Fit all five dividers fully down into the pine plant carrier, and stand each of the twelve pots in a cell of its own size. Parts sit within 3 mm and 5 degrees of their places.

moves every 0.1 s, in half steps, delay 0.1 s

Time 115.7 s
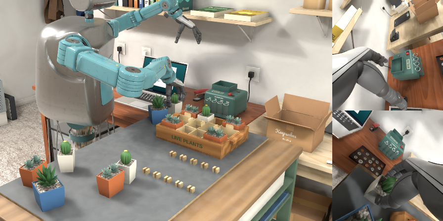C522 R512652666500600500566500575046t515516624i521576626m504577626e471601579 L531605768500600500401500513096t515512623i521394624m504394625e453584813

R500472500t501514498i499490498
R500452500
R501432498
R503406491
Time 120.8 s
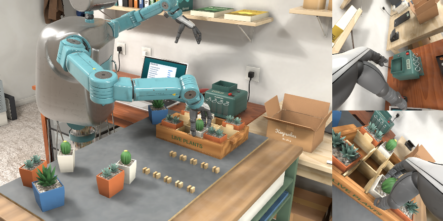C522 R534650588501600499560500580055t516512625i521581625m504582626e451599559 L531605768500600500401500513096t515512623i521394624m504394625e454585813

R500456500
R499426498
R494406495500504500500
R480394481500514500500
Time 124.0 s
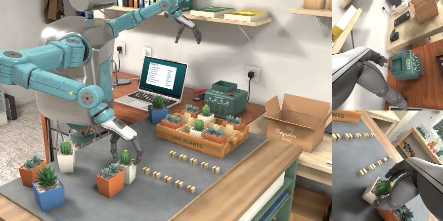C522 R470650528500600500593500463061t515509625i521585625m504585626e380582554 L531605768500600500401500513096t515512623i521394624m504394625e454584813

R500520500
hold
hold
hold
Rt500505500i500495500m500495500
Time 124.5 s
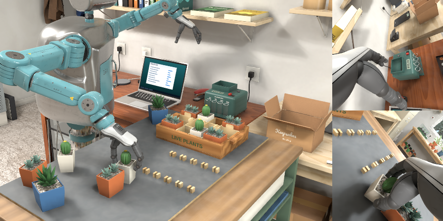C522 R470652528500600500593500463061t515509625i521585625m504585626e381582553 L531605768500600500401500513096t515512623i521394624m504394625e453584813

hold
Rt500505500i500495500m500495500
Rt500504500i500495500m500495500
Rt499504500i500495500m500495500
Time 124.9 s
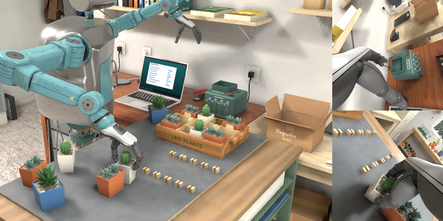C522 R470652528500600500593500463050t516514625i521579625m504579626e381582553 L531605768500600500401500513096t515512623i521394624m504394625e453584813

Rt499504500i500495500m500494500
Rt500501500i500499500m500499500
Rt501507499i500497500m500498499
Rt501513498i500494499m500497498
Rt501514498i500493499m500496499
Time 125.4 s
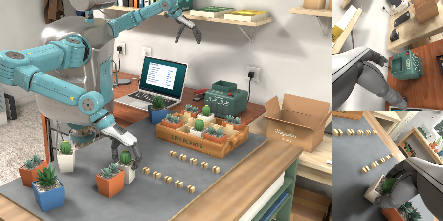C522 R470652528500600500593500463047t516515625i521577625m504577626e381582553 L531605768500600500401500513096t515512623i521394624m504394625e453584813

R500494500t501514498i500491499m500494499
R500482500
R502464501
R504446505e489500505
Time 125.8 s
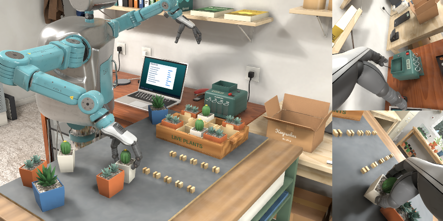C522 R470650528500600500593500464045t516516624i521576626m504577626e380581554 L531605768500600500401500513096t515512623i521394624m504394625e453584813

R512426513500496500500e492506502
R524406524500490500500
R539398540500482500500
R553406557501476502500
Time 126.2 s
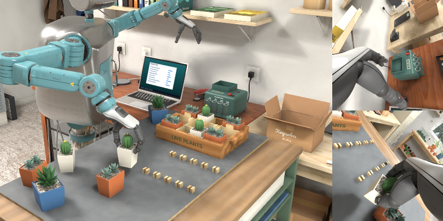C522 R474633532500600500595500468045t516516624i521576626m504576626e381582553 L531604768500600500401500513096t515512623i521394624m504394625e453584813

R567416570500470500500
R575430578500468500500
R581446582500464500500
R584458586500462500500
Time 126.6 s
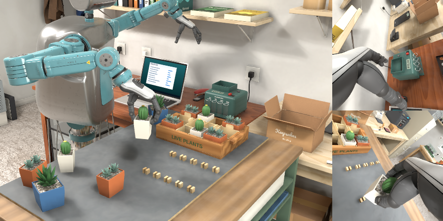C522 R488617547500600500599500489045t516516624i521576626m504576626e396583548 L531605768500600500401500513096t515512623i521394624m504394625e453584813

R587468589502462499500
R588476593502462499500
R588484593500462500500
R588492593500462500500
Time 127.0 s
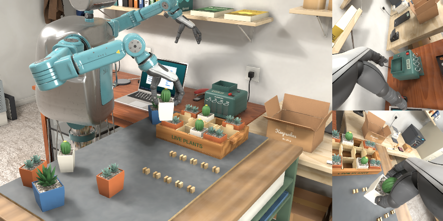C522 R507611565499600500598500518045t516516624i521576626m504576626e420585547 L531605768500600500401500513096t515512623i521394624m504394625e453584813

R588498593501462498500
R588502593501460498500e608502533
R588508593500460500500
R590512592500462500500
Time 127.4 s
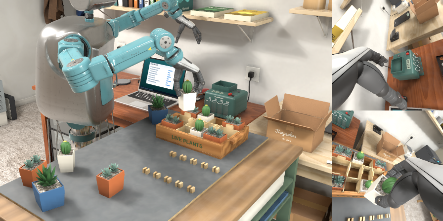C522 R525610585500600500589500545045t516516624i521576626m504576626e444586554 L531605768500600500401500513096t515512623i521394624m504394625e454585813

R588520593499462498500
R586526591499462498500
R577532583499466498500
R567534572502470499500
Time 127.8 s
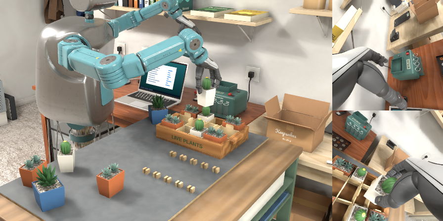C522 R544615604499600500573501568045t516516624i521576626m504576626e465588569 L531605768500600500401500513096t515512623i521394624m504394625e454585813

R552530555502476499500
R537526539499484498500
R521518523499492498500
hold
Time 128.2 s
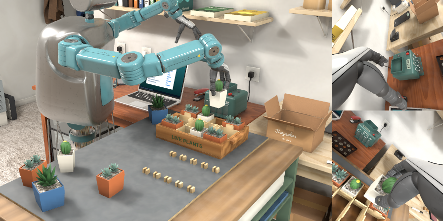C522 R554621615499600500562500578045t516516624i521576626m504576626e474589581 L531605768500600500401500513096t515512623i521394624m504394625e454585813

hold
R500498500499500498500
hold
R500514500500498500500
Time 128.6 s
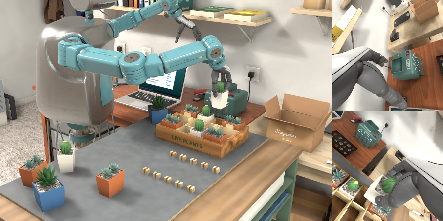C522 R555622615500600500562500579045t516516624i521576626m504576626e474589581 L531605768500600500401500513096t515512623i521394624m504394625e454585813

R500538500
R501558502500496500500e498522499
R500566500
R500564500
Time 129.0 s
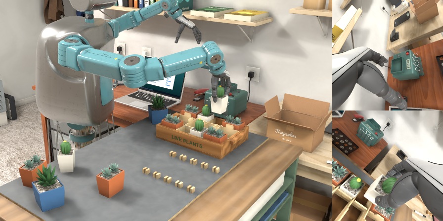C522 R555630615500600500560500580045t516516624i521576626m504576626e474594581 L531605768500600500401500513096t515512623i521394624m504394625e453584813

R500562500
R500556500
R500552500
R500544500
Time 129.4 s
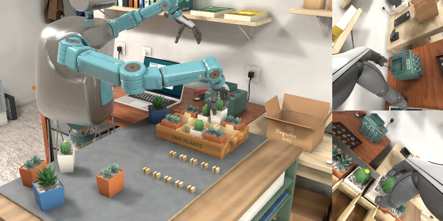C522 R555643615500600500560500580045t516516624i521576626m504576626e473600581 L531605768500600500401500513096t515512623i521394624m504394625e453584813

R500536500
R500524500
R500512500
hold
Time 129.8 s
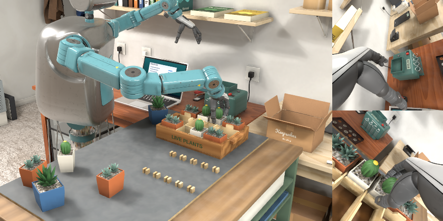C522 R555650615500600500560500580045t516516624i521576626m504576626e473603582 L531605768500600500401500513096t515512623i521394624m504394625e453584813

hold
Rt500510499i500493499m500496499
Rt500503500i500498500m500499500
Rt500499500i500501500m500501500
Rt500499500i500502500m500501500
Rt500499500i500502500m500502500
Rt500498500i500502500m500503500
Rt500496500i500503500m500504500
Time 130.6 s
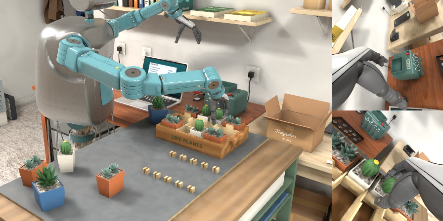C522 R555650615500600500560500580050t516514625i521579626m504579626e473603582 L531605768500600500401500513096t515512623i521394624m504394625e453584813

Rt500497500i500503500
Rt500499500
hold
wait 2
R500480500t500497500i500504500m500503500
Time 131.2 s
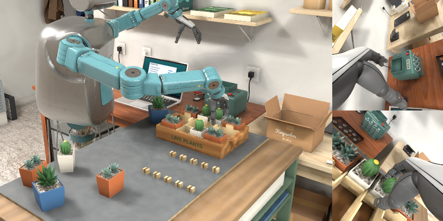C522 R555650615500600500560500580056t515511625i521582626m504582626e473603582 L531605768500600500401500513096t515512623i521394624m504394625e453584813

R500456500
R499426498
R494408495e500452487
R476396482500504500500e483450465
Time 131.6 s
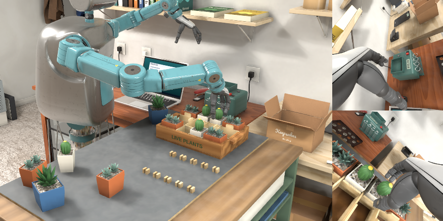C522 R555639615500600500560500580061t515509625i521585626m504585626e473596580 L531605768500600500401500513096t515512623i521394624m504394625e454584813

R452400464500506500500e464456444
R427428443501508502500
R407460427501512502500
R399488421501514502500
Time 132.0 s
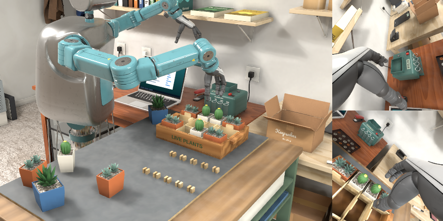C522 R543621606500600500564500577062t515509625i521585626m504585626e461590566 L531605768500600500401500513096t515512623i521394624m504394625e453584813

R397504420500512500500
R395520421501512502500
R397528420501512502500
R399532420501512502500
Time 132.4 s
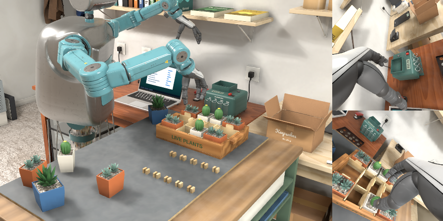C522 R521623590500600500571500570062t515509625i521585626m504585626e436592551 L531605768500600500401500513096t515512623i521394624m504394625e453584813

R399534421501512502500
R400534423501512502500
R402534425500512500500
R413530432500512500500
